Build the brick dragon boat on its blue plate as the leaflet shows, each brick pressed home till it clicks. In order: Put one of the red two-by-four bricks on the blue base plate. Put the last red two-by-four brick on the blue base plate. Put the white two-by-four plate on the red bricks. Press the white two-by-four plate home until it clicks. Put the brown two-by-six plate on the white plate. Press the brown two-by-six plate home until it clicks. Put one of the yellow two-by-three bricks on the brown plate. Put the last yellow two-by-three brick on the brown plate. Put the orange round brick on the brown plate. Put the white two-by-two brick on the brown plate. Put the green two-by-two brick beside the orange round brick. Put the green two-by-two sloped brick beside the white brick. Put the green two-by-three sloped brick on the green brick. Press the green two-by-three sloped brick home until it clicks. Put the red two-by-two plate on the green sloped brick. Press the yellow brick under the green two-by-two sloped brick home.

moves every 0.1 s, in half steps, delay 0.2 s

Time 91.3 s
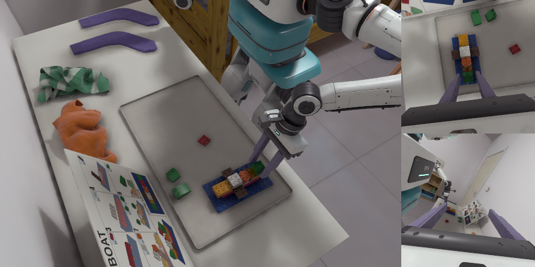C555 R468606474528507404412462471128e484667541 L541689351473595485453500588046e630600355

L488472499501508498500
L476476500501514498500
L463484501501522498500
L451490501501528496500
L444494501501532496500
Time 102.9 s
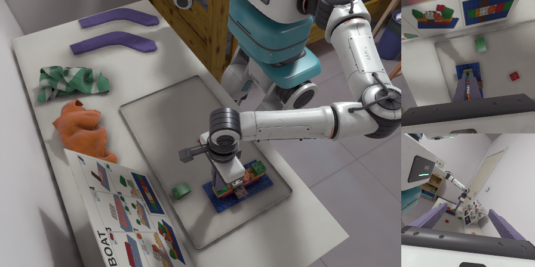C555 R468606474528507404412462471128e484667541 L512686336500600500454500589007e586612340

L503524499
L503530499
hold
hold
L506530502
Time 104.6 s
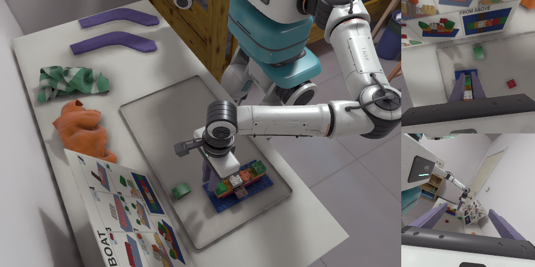C555 R468606474528507404412462471128e484667541 L502684336490599492449501586041e584612340

L425530504485488526500
L439534505488492521500
L463532504493494514500
L484524502
L497514501
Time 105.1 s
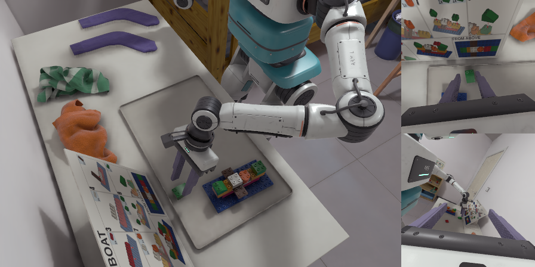C555 R467606474528507404412462471128e484667541 L484692338472594479441500580046e577618341

hold
L500500500
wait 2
L501512498
L504524498
L503532499500502500500
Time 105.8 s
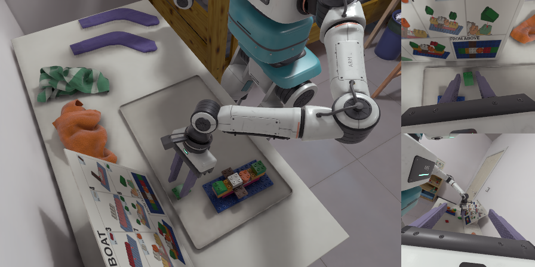C555 R468606474528507404412462471128e484667541 L483694338471593478440500580046e576619341

L500532500e497502501
L500524500e497502501
L500510500
L500504500
hold
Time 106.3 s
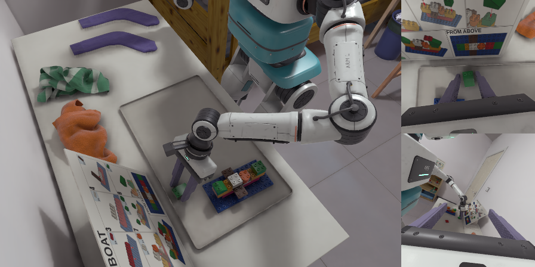C555 R468606474528507404412463471128e484667541 L484701337471593479441500581046e576620341

hold
L500500500500500500460
L500500500500500500460
L500500500500500500460
hold
L500500500500500500464
hold
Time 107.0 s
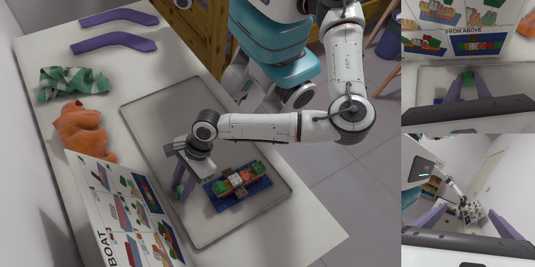C555 R468606474528507404412462471128e484667541 L484701337471593479441500581031e576620341

hold
L500492500
L502480501
L506460502
L515444503
L536436507500502500500
L556434514500504500500
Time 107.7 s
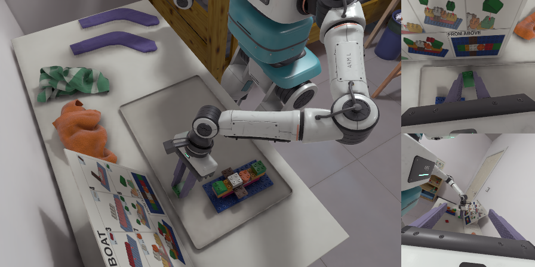C555 R468606474528507404412462471128e484667541 L485695338471593479441500581031e579618341

L575442517500506500500
L586454519501506498500
L592466521501508498500
L594476522501508498500
L598486523501508498500
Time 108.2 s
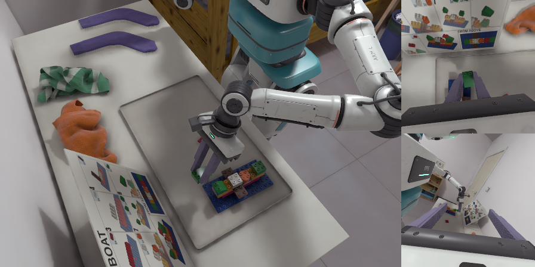C555 R468606474528507404412462471128e484667541 L504679342469593479445500584031e601610341

L598494523501508498500
L596500522501506498500
L592508521501506498500
L577518518500506500500e578476553
L559524516500506500500
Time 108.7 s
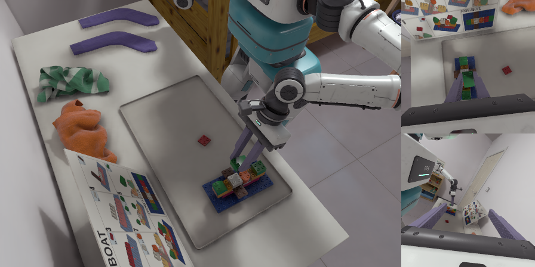C555 R468606474528507404412462471128e484667541 L530677348468593482451500587031e628601353

L533522508
L517520504
L504512501501500498500
hold
hold
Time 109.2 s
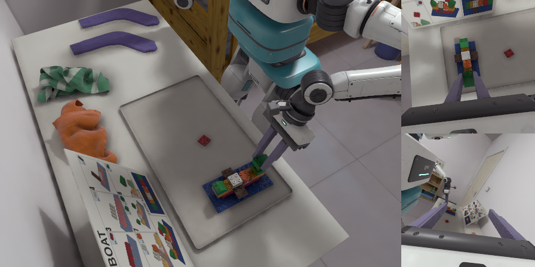C555 R467606474528507404412462471128e485667541 L542682351468593483454500589031e636598359

L500500500
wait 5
L500506500
L500510500
L500510500
L500508500
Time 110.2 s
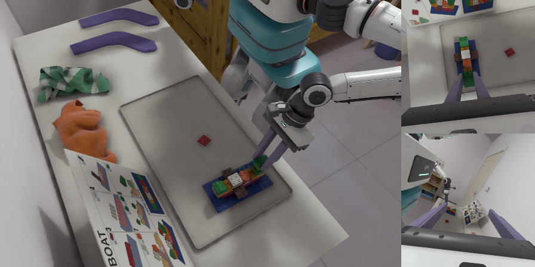C555 R468606474528507404412462471128e485667541 L542683351468593483454500589031e635598359

L500508500
L500506500
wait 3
L500504500500500500510
L500504500500500500507
hold
hold
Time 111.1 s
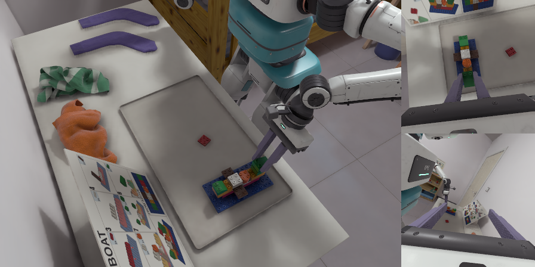C555 R468606474528507404412462471128e485667541 L542684351467593483454500589031e635598359

L500502500
hold
L498498499504500493500
L497492498510500482500
L495486497514500473500
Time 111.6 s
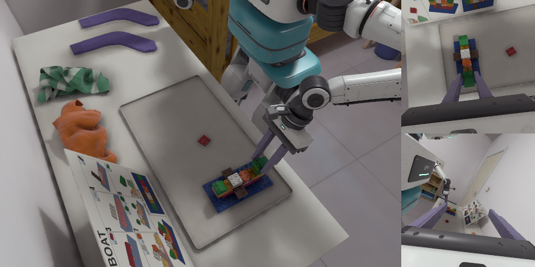C555 R468606474528507404412462471128e485667541 L542685351468593483454500589038e634599358

L495484497515500471500
L496484499515500471500
L496486499515500471500
L496488499510500478500
L498494499505500489500
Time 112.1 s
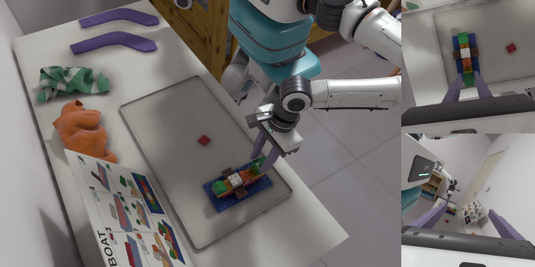C555 R468606474528507404412462471128e485667541 L541681351493600496454500589038e618604347

hold
L500500500
L500500500499500502471
hold
L500500500500500500500
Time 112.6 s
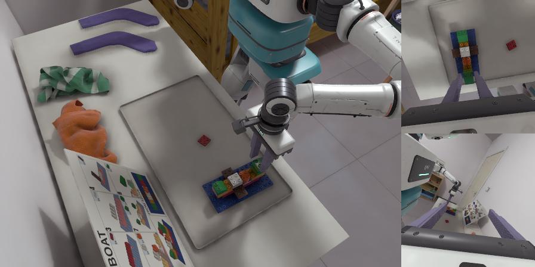C555 R468606474528507404412462471128e485667541 L540680350500600500454500589038e615605346

hold
hold
hold
hold
hold
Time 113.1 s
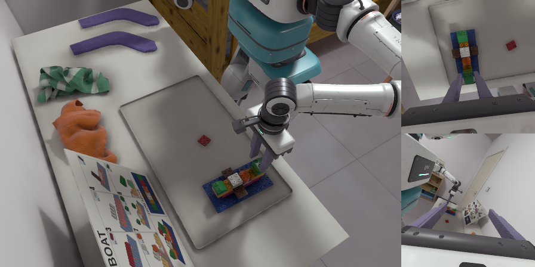C555 R468606474528507404412462471128e485667541 L540680350500600500454500589016e615605346

L500504500
L500510500
L500516500
L500520500
L502526501
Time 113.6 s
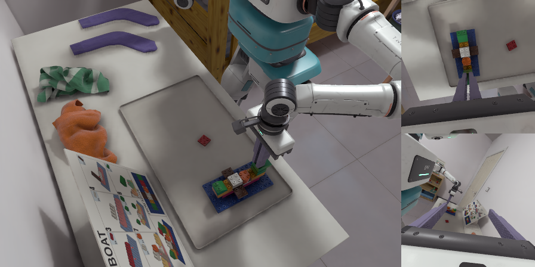C555 R468606474528507404412462471128e485667541 L540681350500600500454500589007e615605346

L504530501
L503532499
hold
hold
L502522501
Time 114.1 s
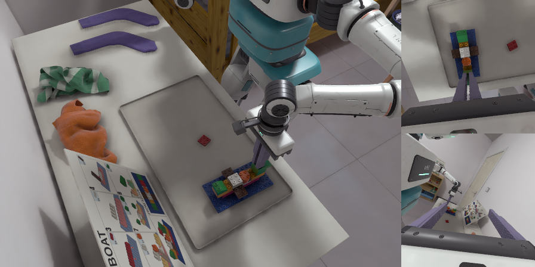C555 R468606475528507404412462472128e485667541 L540682350499600499454500589007e615605346

L502514501
L500504500
L499494502
L493484507500498500500
L483478518500494500500
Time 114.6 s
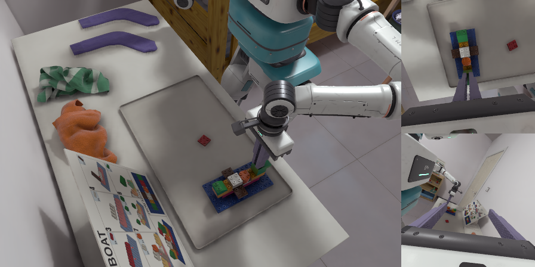C555 R468606474528507404412463471128e485667541 L540681351500600500454500589007e614606346

L465484534500488500500
L448494552500484500539
L437506564500482500500
L431512569500478500500
L430520571500478500500e400526488
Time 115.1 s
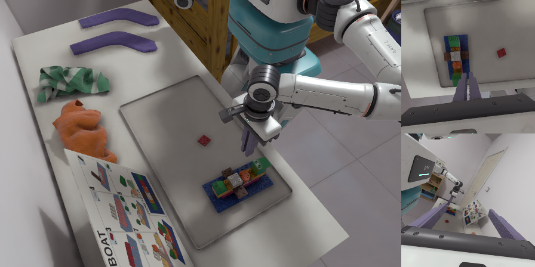C555 R468606474528507404412462471128e485667541 L529679362500600500444500583007e601609341

L428526570500478500500e394522496
L431532569500478500500
L437538564501480503500
L451544551501484503500
L465544537502488501500
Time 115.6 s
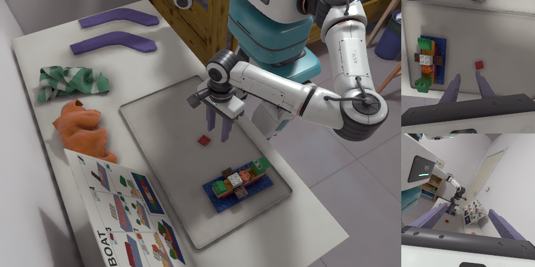C555 R467606474528507404412462471128e484667541 L510686381500600500428501569046e573617341

L478536521
L492526509499498502500
L499512502
hold
L500500500
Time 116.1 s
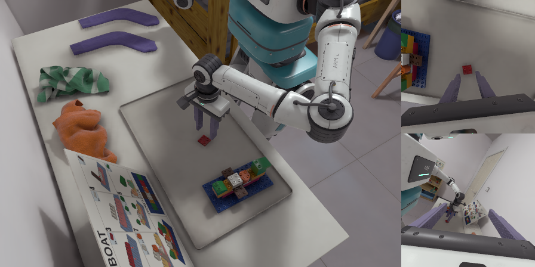C555 R468606474528507404412462471128e484667541 L505695386500600499424500565046e566622343

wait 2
L501512498
L501526498
L501534498
L500532500
L500524500
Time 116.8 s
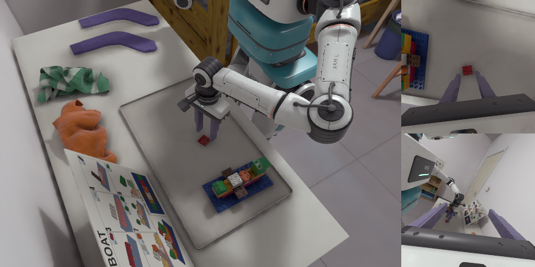C555 R468606474528507404412462471128e484667541 L505698386500600500424500565046e566624344

L501514498
hold
hold
L499500502500500500460
L499500502500500500460
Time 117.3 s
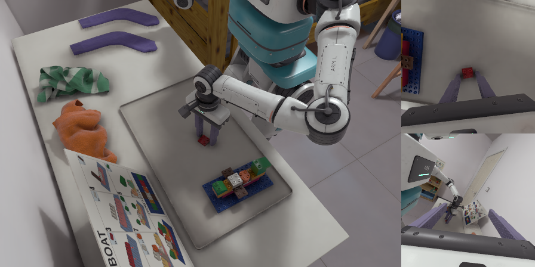C555 R468606474528507404412462471128e484667541 L505703386500600500424500565046e566625344

L500500500500500500460
L500500500500500500460
L500500500500500500490
L500500500500500500490
L500498500500500500490
L500490500
L501480498
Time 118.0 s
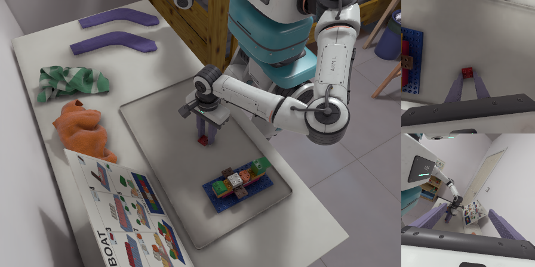C555 R468606474528507404412462471128e484667541 L505703386500600500424500565031e566625344

L506462494501502498500
L513444487501504498500
L526434472500508500500
L544434457500514500500
L556442446501518498500
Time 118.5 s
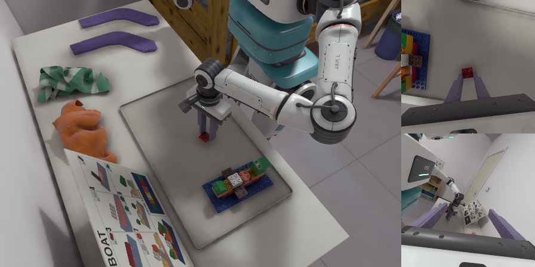C555 R467606474528507404412462471128e484667541 L507693384500600500426500567031e571620342

L563454439501518498500
L568464435500520500500
L569472433498522499500
L570480432499522497500
L568488432501520498500
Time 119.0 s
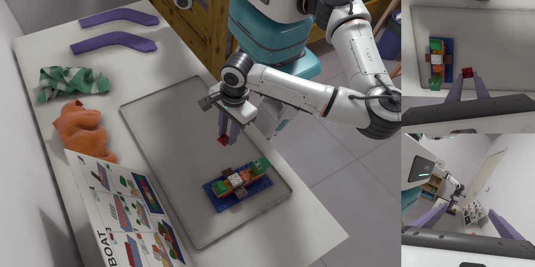C555 R468606474528507404412462471128e484667541 L524679368499600500439499579031e597610341

L559498441500518500500
L546504454498514499500
L530510470498510499500
L516512484
L506508494
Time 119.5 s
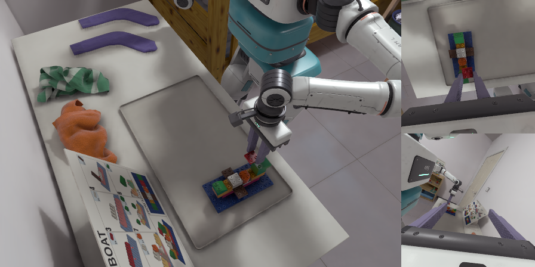C555 R468606474528507404412462471128e484667541 L539678352500600500453500588031e615605346

hold
hold
L500500500
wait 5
L500506500500502500500
L498512499
L498512499
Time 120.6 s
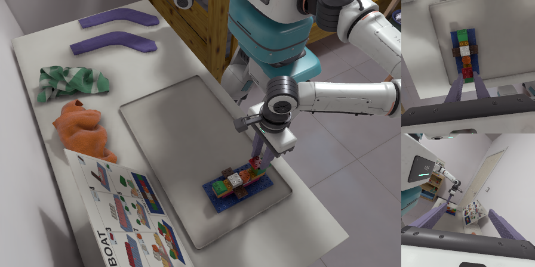C555 R468606474528507404412462471128e484667541 L541679351500600500454500589031e616605346

L500510500
L502510501
L500510500
L500518500
L500522500
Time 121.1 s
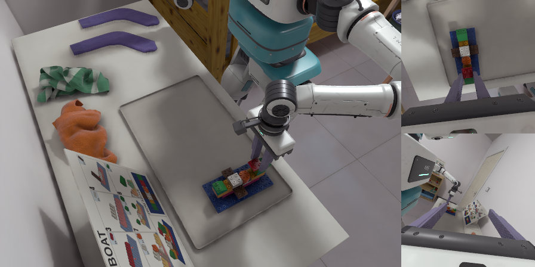C555 R468606474528507404412462471128e484667541 L541682351500600500454500589031e615605346

L500522500
hold
hold
L500514500
L500506500
L500502500
